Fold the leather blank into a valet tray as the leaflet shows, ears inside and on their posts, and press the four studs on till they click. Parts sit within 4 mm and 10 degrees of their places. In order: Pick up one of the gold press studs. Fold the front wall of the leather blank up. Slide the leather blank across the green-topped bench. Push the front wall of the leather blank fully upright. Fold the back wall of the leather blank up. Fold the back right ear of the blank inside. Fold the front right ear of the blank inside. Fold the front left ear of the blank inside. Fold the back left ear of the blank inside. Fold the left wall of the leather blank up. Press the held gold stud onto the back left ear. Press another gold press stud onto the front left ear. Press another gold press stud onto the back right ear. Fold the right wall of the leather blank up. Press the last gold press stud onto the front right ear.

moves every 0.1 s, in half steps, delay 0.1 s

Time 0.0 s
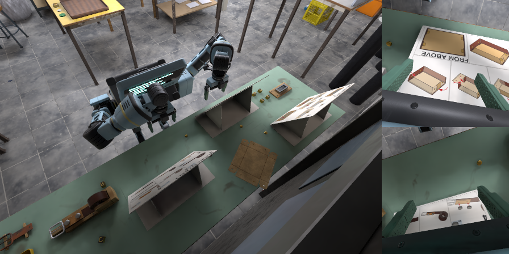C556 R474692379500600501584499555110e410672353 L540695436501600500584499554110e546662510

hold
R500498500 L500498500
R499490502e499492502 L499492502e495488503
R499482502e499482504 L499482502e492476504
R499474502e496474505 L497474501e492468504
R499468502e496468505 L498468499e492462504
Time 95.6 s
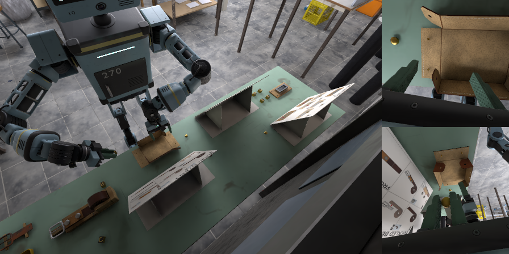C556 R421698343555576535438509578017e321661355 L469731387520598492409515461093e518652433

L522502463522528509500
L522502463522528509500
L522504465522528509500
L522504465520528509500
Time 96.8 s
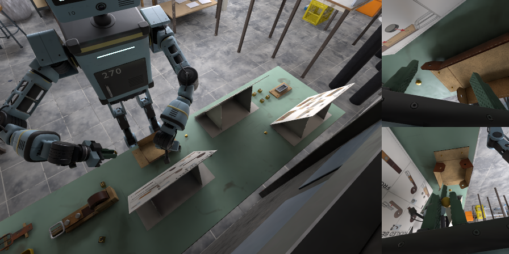C556 R421698343554576535438509578017e321661355 L482731368507596527401503516093e503655422

hold
L497526501
L496552505e486522498
L495564509500502500500
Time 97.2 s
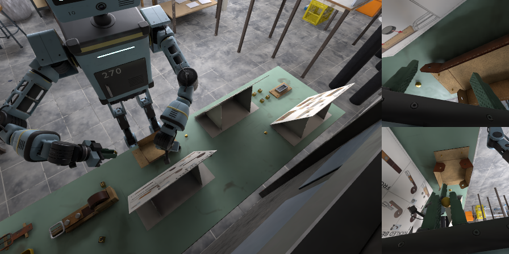C556 R421698343554576535438509578017e321661355 L482735368508596527401503517093e502656422

L494556504498502499500
L497544503
L498528499
L500518500
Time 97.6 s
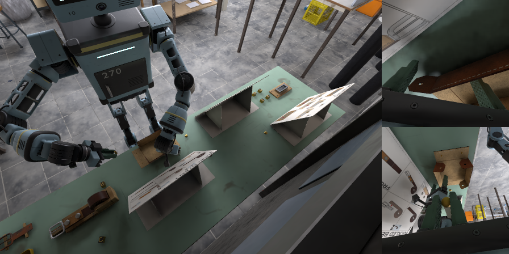C556 R421698343554576535438509578017e321661355 L481746369508596527402503518093e499662422

L499518502499498497500
L499518508499484496500
L497516516501468492500
L493514521500458487500
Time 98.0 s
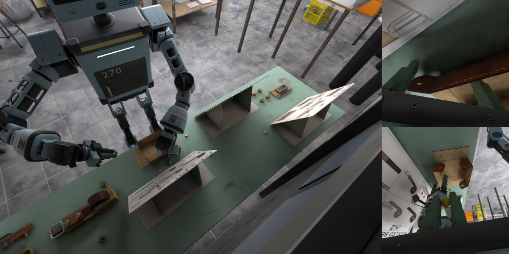C556 R421698343554576535438509578017e321661355 L481746370505596527401503510092e499663422

L493514523501456485496
L489514520501460485500e503500503
L490514518503462484495e498500499
L488514517504464487500
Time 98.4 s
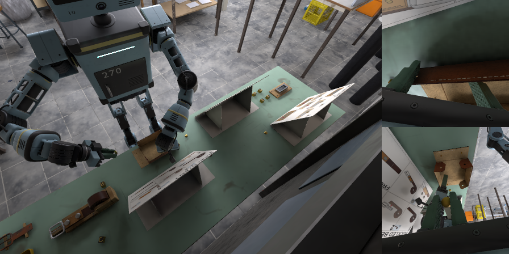C556 R421698343554576535438509578017e321661355 L479745373503596528402509480083e502663424

L490514518506464489495
L487516515506466489500
L487516513506468489492
L484518510504470493500
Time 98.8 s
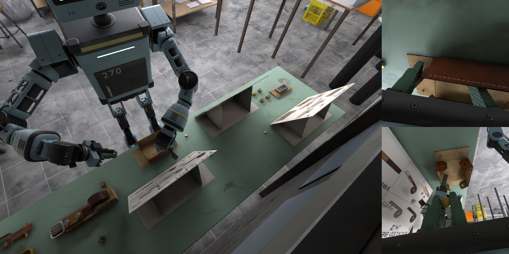C556 R421698343554576535438509578017e321661355 L476745375500596530411513456071e503663424

L488518511504474495490
L486518506503478497500
L483520501503482497481
L480520496503490497500
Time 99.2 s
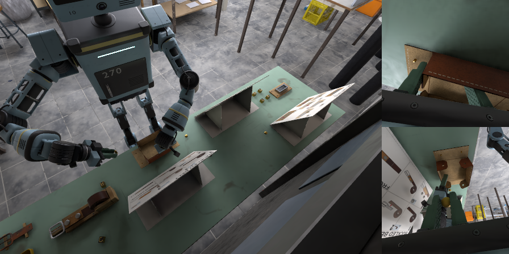C556 R421698343554576535438509578017e321661355 L474745376495595529420513442062e504664425

L488518498504498495491
L492518499
L497516503503500497508
L502512507
